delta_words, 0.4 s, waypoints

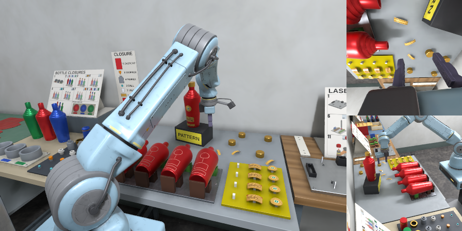R 135 351 841, 4 100 1, 14 -2 99, 54. Base. Camera 500, -3 34 94, 100 8 0

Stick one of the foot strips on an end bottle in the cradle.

R right 35 up 8 near 13 tipnear 2 ccw 11 tipleft 2 B500501500
